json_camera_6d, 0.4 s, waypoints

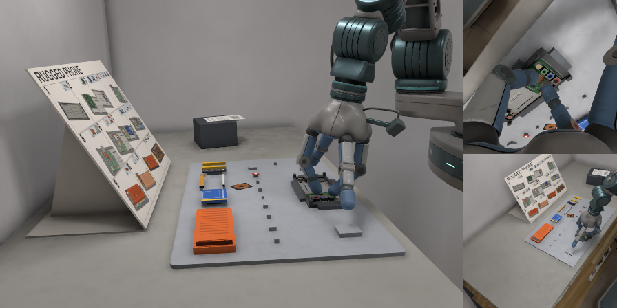R 171 59 787, -17 96 24, -99 -15 -7, 11, tips 0 -15 157, 124 0 138, 0 15 157, -124 0 138. Camera 286, -4 -97 -24
{"arm": {"position": [0.171, 0.059, 0.787], "rotation": [0.033, 0.244, -0.969, -0.986, -0.153, -0.072], "gripper": 0.011, "thumb": [0.000, -0.015, 0.157], "index": [0.124, 0.000, 0.138], "middle": [0.000, 0.015, 0.157], "ring": [-0.124, 0.000, 0.138]}}

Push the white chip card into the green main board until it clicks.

{"arm": {"position": [0.173, 0.058, 0.786], "rotation": [0.034, 0.242, -0.970, -0.988, -0.136, -0.068], "gripper": 0.013, "thumb": [0.000, -0.016, 0.158], "index": [0.124, 0.000, 0.138], "middle": [0.000, 0.016, 0.158], "ring": [-0.124, 0.000, 0.139]}}
